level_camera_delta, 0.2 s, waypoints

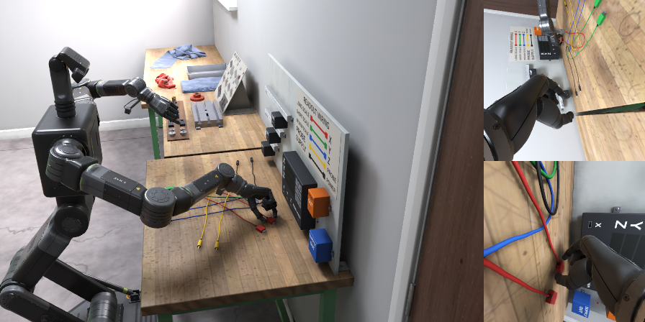R 70 892 1348, 42 69 -59, 81 0 59, 20, tips 15 22 124, 15 71 125, 6 43 75, -10 40 66, -21 39 59. L -310 715 1854, 62 71 34, -49 1 87, 19, tips 15 -23 124, 15 -71 125, 6 -43 74, -10 -40 66, -21 -39 60. Base. Camera 908, -1 44 90, 100 3 0

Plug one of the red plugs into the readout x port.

R500503501500501500501t500500500i499500500m500500500r500500501l500500501 L500501501500499501501t500501500i500499501m500500501r500500501l500500499 B500500500
